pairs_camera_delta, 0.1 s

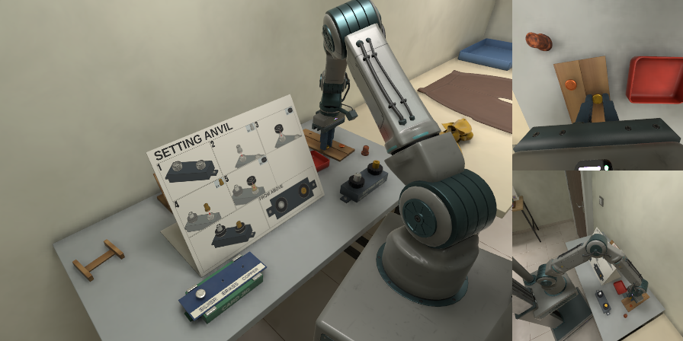R 237 -87 1168, 2 81 59, -75 40 -53, 18. Base. Camera 647, -2 -81 -59

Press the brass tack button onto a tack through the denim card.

position x=+0 y=-4 z=-3 grip=-18 | base forward=+0 left=+0 turn_left=+0.0
